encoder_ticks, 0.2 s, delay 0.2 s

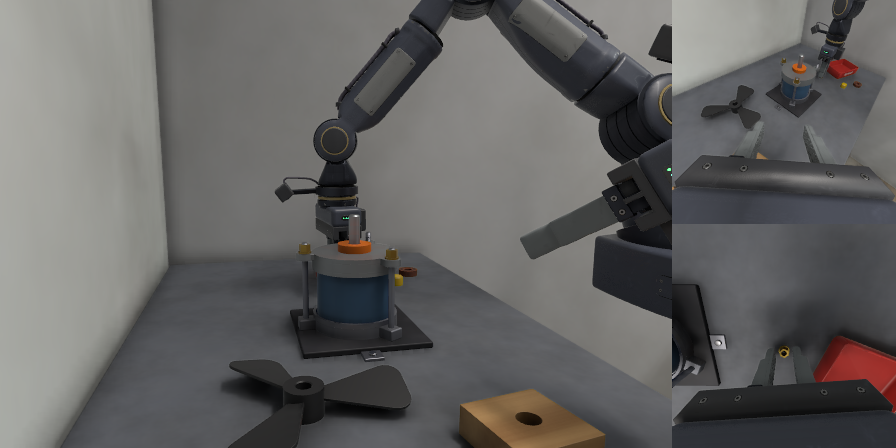R joints 19 41 -19 88 -6 41 -20, 453 -456 22, 0 0 -100, -15 -99 0, 24. L joints 21 43 41 123 -42 -7 -23, 443 -36 157, 35 -77 -53, -91 -41 0, 56. Torso joints 487. Base. Camera 790 266 235, -42 -90 -15, -91 42 -1
2266,2517,1827,3052,1978,2519,1822,24,2293,2540,2511,3450,1570,1969,1786,56,487,0,0,2048

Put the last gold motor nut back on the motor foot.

2272,2526,1829,3052,1979,2508,1819,24,2293,2540,2511,3450,1570,1969,1786,56,487,0,0,2048
